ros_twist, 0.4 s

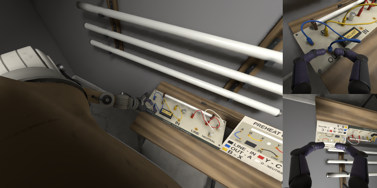R 343 -349 1011, 58 27 -77, -42 91 0, 25, tips 0 -21 130, 0 21 131. L 388 278 814, 72 -33 -61, -38 -93 5, 20, tips 0 19 130, 0 -18 130. Base. Head 46 53. Camera 66 53 1448, 42 44 -80, 72 -69 0

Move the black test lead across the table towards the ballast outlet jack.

right_twist: {linear: {x: -0.001, y: 0.001, z: 0.001}, angular: {x: 0.00, y: 0.00, z: 0.00}}
right_gripper: {position: 0.025}
right_thumb: {thumb_x: 0.000, thumb_y: 0.000, thumb_z: 0.000}
right_index: {index_x: 0.000, index_y: 0.000, index_z: 0.000}
left_twist: {linear: {x: -0.058, y: 0.025, z: 0.063}, angular: {x: 0.00, y: 0.00, z: 0.00}}
left_gripper: {position: 0.023}
left_thumb: {thumb_x: 0.000, thumb_y: 0.005, thumb_z: 0.001}
left_index: {index_x: 0.000, index_y: -0.008, index_z: 0.000}
cmd_vel: {linear: {x: 0.000, y: 0.000}, angular: {z: 0.000}}
head: {pan: 0.00, tilt: 0.00}
